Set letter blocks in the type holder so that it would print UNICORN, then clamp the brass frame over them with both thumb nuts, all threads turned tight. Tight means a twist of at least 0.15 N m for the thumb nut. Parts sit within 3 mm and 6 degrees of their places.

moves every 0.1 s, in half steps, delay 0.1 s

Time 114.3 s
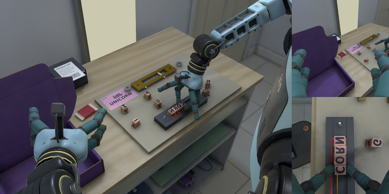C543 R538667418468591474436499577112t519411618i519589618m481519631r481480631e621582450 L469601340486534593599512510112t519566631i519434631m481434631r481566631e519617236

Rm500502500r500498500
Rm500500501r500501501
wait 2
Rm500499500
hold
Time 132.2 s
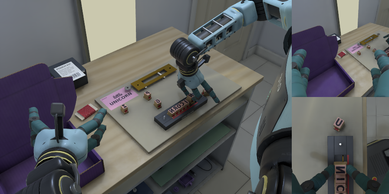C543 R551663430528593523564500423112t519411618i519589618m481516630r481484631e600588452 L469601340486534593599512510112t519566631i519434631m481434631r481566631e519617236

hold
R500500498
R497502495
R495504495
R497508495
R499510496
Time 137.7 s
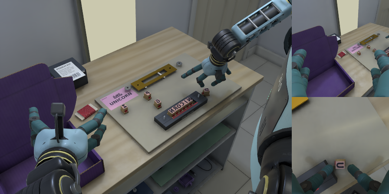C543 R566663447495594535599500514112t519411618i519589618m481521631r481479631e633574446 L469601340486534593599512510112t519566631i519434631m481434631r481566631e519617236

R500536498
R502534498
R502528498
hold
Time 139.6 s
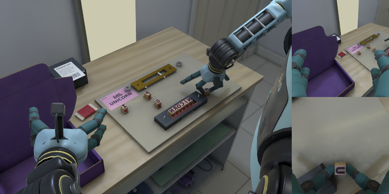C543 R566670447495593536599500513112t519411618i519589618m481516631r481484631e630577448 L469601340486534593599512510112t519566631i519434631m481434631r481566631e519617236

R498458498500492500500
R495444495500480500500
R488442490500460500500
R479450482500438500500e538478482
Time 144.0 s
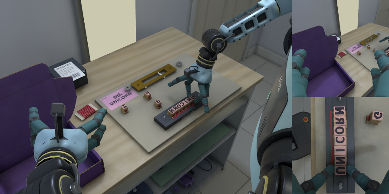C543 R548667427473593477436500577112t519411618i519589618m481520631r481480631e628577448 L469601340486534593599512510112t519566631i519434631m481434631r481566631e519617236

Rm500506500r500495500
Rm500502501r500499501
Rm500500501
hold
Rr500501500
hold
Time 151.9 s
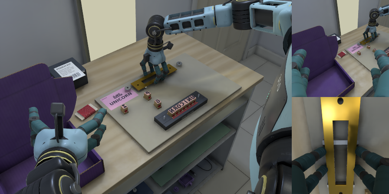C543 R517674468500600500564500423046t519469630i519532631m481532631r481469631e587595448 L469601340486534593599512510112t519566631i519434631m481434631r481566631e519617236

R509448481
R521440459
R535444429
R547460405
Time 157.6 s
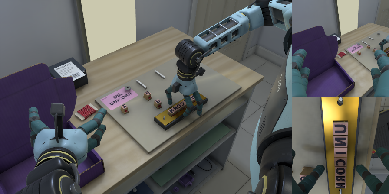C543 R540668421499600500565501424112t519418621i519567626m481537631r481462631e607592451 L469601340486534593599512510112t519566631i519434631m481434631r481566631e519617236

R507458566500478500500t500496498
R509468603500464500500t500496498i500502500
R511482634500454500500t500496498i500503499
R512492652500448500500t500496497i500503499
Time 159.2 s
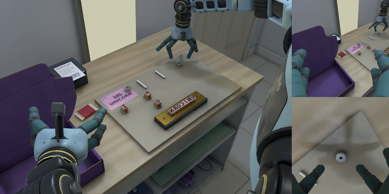C543 R545666496500600498600500505112t519408615i519577624m481537631r481462631e603587452 L469601341486534593599512510112t519566631i519434631m481434631r481566631e519617236

Ri500504498
Ri500504498
hold
Ri500503498
R502500498i500505497
R503508496502500500500
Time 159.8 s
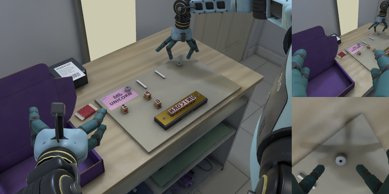C543 R545667496500600499600500505112t519408615i519582622m481537631r481462631e602588452 L469601340486534593599512510112t519566631i519434631m481434631r481566631e519617236

R503516496
R503528496i500503498
R503536496502500500500i500503498
R502534498i500503498
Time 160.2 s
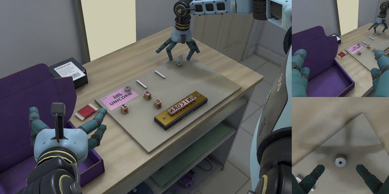C543 R545669496500600500600500505112t519408615i519586619m481537631r481462631e602589452 L469601340486534593599512510112t519566631i519434631m481434631r481566631e519617236

R500528498i500503498
Ri500503498
R500508498i500503498
hold
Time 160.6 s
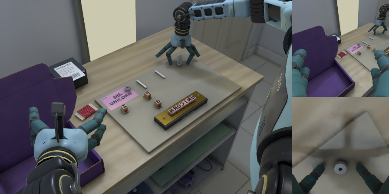C543 R545674496500600500600500505112t519408615i519590616m481537631r481462631e601591451 L469601340486534593599512510112t519566631i519434631m481434631r481566631e519617236

hold
hold
Rm500493500r500508500
Rm500492502r500508502
Rm500487499r500513499
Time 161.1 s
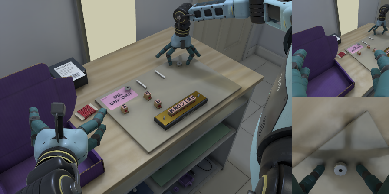C543 R545674496500600501600500505112t519408615i519592615m481536631r481463631e601591451 L469601340486534593599512510112t519566631i519434631m481434631r481566631e519617236

Rm500487498r500513498
Rm500486497r500514497
Rm500488498r500512498
Rm500490499r500510499
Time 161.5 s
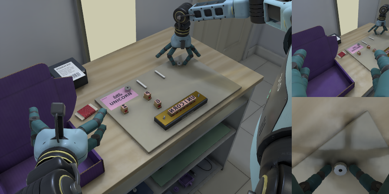C543 R545674496500600501600500505112t519408615i519592615m481522630r481478630e601591451 L469601340486534593599512510112t519566631i519434631m481434631r481566631e519617236

Rm500490499r500509499
Rm500490498r500510498
Rm500490497r500511497
Rm500490497
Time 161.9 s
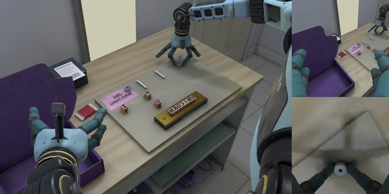C543 R545674496500600501600500505112t519408615i519592615m481518631r481481631e601591451 L469601340486534593599512510112t519566631i519434631m481434631r481566631e519617236

hold
hold
R502488498
R503478496
R504458487
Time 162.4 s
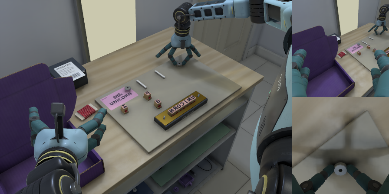C543 R545674496500600500600500505112t519408615i519592615m481519631r481482631e601591451 L469601340486534593599512510112t519566631i519434631m481434631r481566631e519617236

R507442471
R515440438
R523448404
R530464375
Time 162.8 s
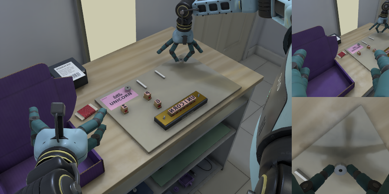C543 R546666491500600501600500505112t519408615i519592615m481519631r481482631e607587452 L469601341486534593599512510112t519566631i519434631m481434631r481566631e519617236

R533480358
R535492348
R535498344
R537500344
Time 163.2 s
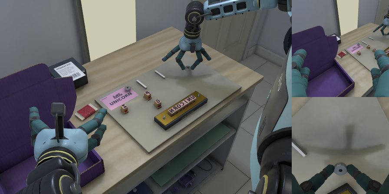C543 R551662469500600502600500505112t519408615i519592615m481519631r481482631e619581451 L469601340486534593599512510112t519566631i519434631m481434631r481566631e519617236

R537500348496500499500
R531502367
R525506391
R517508426
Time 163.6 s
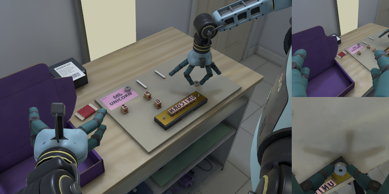C543 R556663447500600502600500505112t519408615i519592615m481519631r481482631e626577449 L469601340486534593599512510112t519566631i519434631m481434631r481566631e519617236

R511510457
R505508481
hold
hold
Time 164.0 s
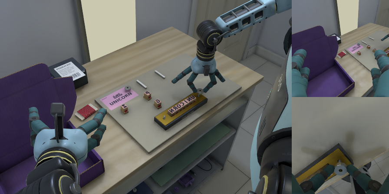C543 R558664440500600501600500505112t519408615i519592615m481519631r481482631e627577449 L469601340486534593599512510112t519566631i519434631m481434631r481566631e519617236

hold
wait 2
R498500500
R498500502
R498502502
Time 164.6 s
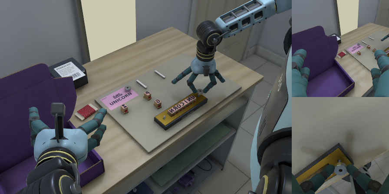C543 R558664440500600500600500505112t519408615i519592615m481519631r481482631e626577449 L469601340486534593599512510112t519566631i519434631m481434631r481566631e519617236

R500504500
R500506498
R500508498
R500510498
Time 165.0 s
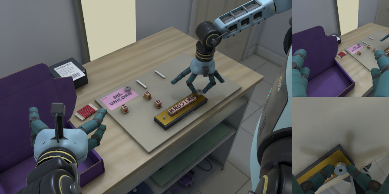C543 R557665440500600500600500505112t519408615i519592615m481519631r481482631e626578449 L469601340486534593599512510112t519566631i519434631m481434631r481566631e519617236

R502510498
R502508498
R502508498
R502508498
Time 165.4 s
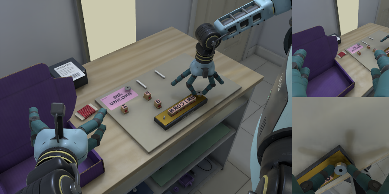C543 R557667440500600500600500505112t519408615i519592615m481519631r481482631e625578449 L469601340486534593599512510112t519566631i519434631m481434631r481566631e519617236

hold
R500504498
R500498498
hold
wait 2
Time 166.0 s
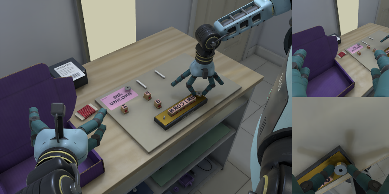C543 R557668440500600500600500505112t519408615i519592615m481519631r481482631e625579449 L469601340486534593599512510112t519566631i519434631m481434631r481566631e519617236

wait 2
R511500498500548500500
R517500495500598500500
R524500490500640500500
R525500486500656500500
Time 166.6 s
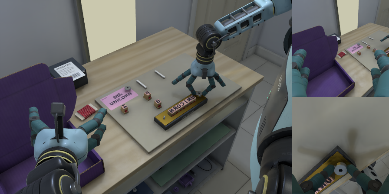C543 R559668440500600500597500476112t519408615i519592615m481519631r481482631e627578449 L469601340486534593599512510112t519566631i519434631m481434631r481566631e519617236

R522500479500660500500
R518500477500662500500
R513500474498662500500
R507500473498654500500
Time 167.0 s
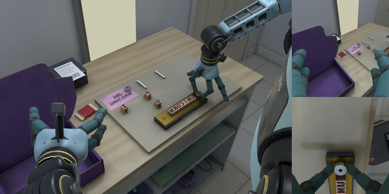C543 R562668438500600500554500416112t519408615i519592615m481519631r481481631e628576448 L469601340486534593599512510112t519566631i519434631m481434631r481566631e519617236

R504500478498612500500
R502500488500564500500
R501500494
R500500498500508500500
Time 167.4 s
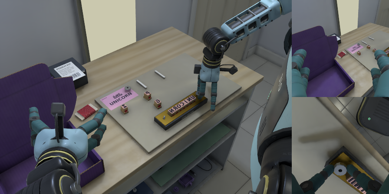C543 R563668434500600500488500401112t519408615i519592615m481518631r481481631e628576448 L469601340486534593599512510112t519566631i519434631m481434631r481566631e519617236

hold
hold
Rm500505500r500495500
Rm500508500r500492500
Rm500508500r500491500
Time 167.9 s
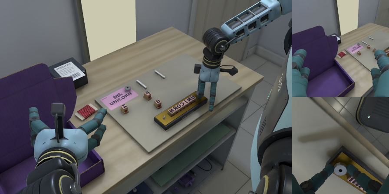C543 R563668434500600500484500401112t519408615i519592615m481519631r481481631e628576448 L469601340486534593599512510112t519566631i519434631m481434631r481566631e519617236

Rm500505500r500495500
R502498498m500499500r500501500
Rm500497500r500504500
hold
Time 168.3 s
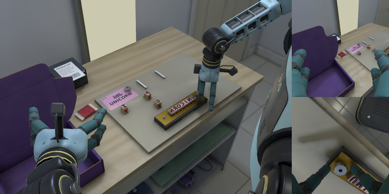C543 R562668434500600500485500401112t519408615i519592615m481525631r481474631e628576448 L469601340486534593599512510112t519566631i519434631m481434631r481566631e519617236

Rm500498500
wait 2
R500488498
R500476500502492500500
R501474506502454500500
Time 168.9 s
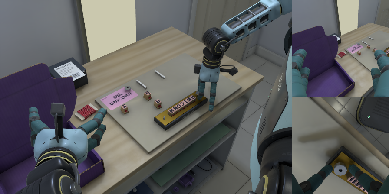C543 R563667434500600500485500401112t519408615i519592615m481523631r481477631e628576448 L469601340486534593599512510112t519566631i519434631m481434631r481566631e519617236

R500478514500410500500
R497488518500374500500
R495494519500358500500
R489498518500352500500
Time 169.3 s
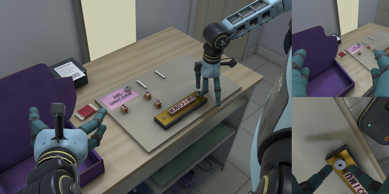C543 R562664436500600500522500402112t519408615i519592615m481523631r481478631e630574448 L469601340486534593599512510112t519566631i519434631m481434631r481566631e519617236

R485498518500350500500
R482498513502350500500
R480498509502350500500
R479498504502350500500
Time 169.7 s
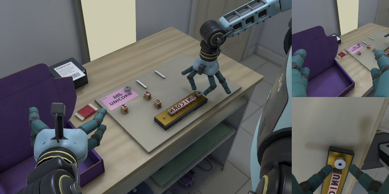C543 R560664439500600499586500449112t519408615i519592615m481523631r481478631e628576448 L469601340486534593599512510112t519566631i519434631m481434631r481566631e519617236

R478500498500350500500
R477498494500350500500
R479500490500350500500
R482498487500350500500
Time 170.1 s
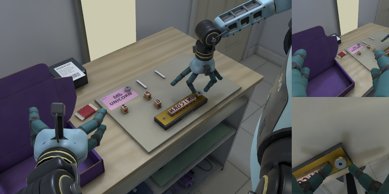C543 R556664439500600500596500529112t519408615i519592615m481523631r481478631e626578449 L469601340486534593599512510112t519566631i519434631m481434631r481566631e519617236

R485500481500350502500
R490498478500350502500e489504504
R494498477500350500500e487502504
R498498477500350500500
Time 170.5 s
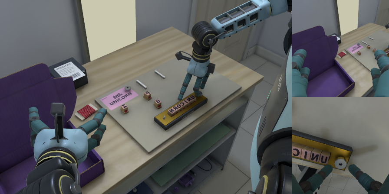C543 R554664437500600500544500590112t519408615i519592615m481523631r481478631e623580450 L469601340486534593599512510112t519566631i519434631m481434631r481566631e519617236

R502500476500350500500
R506500477500350500500
R512500478500350500500
R516498480500350500500
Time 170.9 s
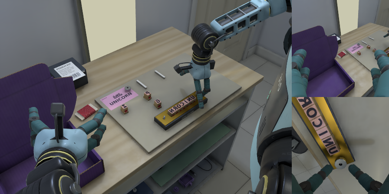C543 R553664433500600500464500593112t519408615i519592615m481523631r481478631e622580450 L469601340486534593599512510112t519566631i519434631m481434631r481566631e519617236

R519500483500350500500
R522502488500350500500
R524504492500358498500
R517508497500396498500
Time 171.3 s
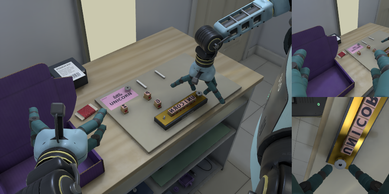C543 R556664430500600500407499536112t519408615i519592615m481523631r481478631e624579450 L469601340486534593599512510112t519566631i519434631m481434631r481566631e519617236

R511510498500440500500
R504510499
hold
hold
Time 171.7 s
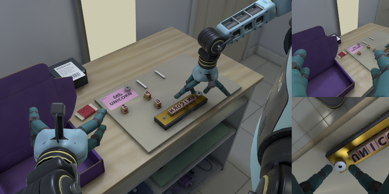C543 R558665430500600500400500491112t519408615i519592615m481523631r481478631e625579449 L469601340486534593599512510112t519566631i519434631m481434631r481566631e519617236

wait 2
Rm500497501r500503501
hold
Rm500497501r500503501
Rm500497501r500503501
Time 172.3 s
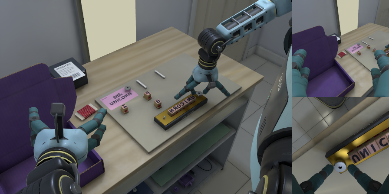C543 R558666430500600500400500491112t519408615i519592615m481520632r481480632e625579449 L469601340486534593599512510112t519566631i519434631m481434631r481566631e519617236

Rm500497501r500503501
Rm500496501r500504501
Rm500495500r500504500
Rm500495499r500505500
Rm500494499r500506499
hold
Rr500505499
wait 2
R494502501500550500500
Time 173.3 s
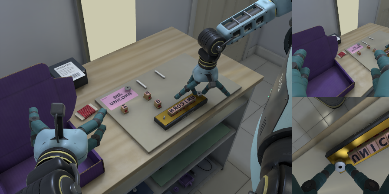C543 R558665430500600500400500491112t519408615i519592615m481516633r481482633e625579449 L469601340486534593599512510112t519566631i519434631m481434631r481566631e519617236

R486502502500598500500
R479502506500640500500
R478502510500656500500
R481502515500660500500
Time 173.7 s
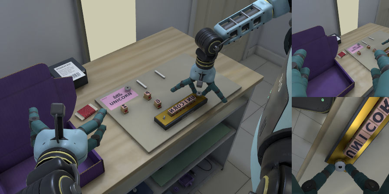C543 R555665431500600501408500540112t519408615i519592615m481516633r481482633e623580450 L469601340486534593599512510112t519566631i519434631m481434631r481566631e519617236

R484502520500662500500
R490502523500662500500
R496502524500664500500
R502502525500664500500
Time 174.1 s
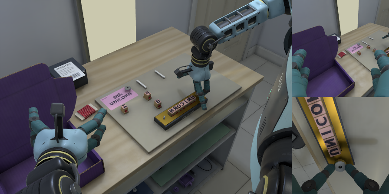C543 R553666434501600500473500596112t519408615i519592615m481516633r481482634e621582450 L469601340486534593599512510112t519566631i519434631m481434631r481566631e519617236

R506502523500664500500
R512502522502662500500
R517502519502662500500
R522502516502664500500
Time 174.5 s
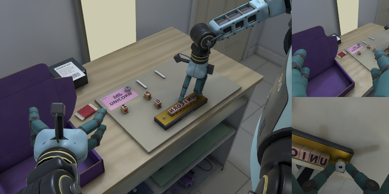C543 R554666438501600499557500582112t519408615i519592615m481517633r481483633e622582450 L469601340486534593599512510112t519566631i519434631m481434631r481566631e519617236

R525502510500664500500
R528502505500664500500
R528502501500662500500
R527502495500662498500
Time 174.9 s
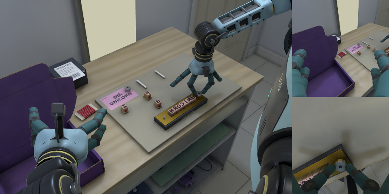C543 R557666440500600499600500507112t519408615i519592615m481517633r481483633e625579449 L469601340486534593599512510112t519566631i519434631m481434631r481566631e519617236

R526502488500662498500
R523502484500664498500
R518502479500664498500
R515502474500664498500
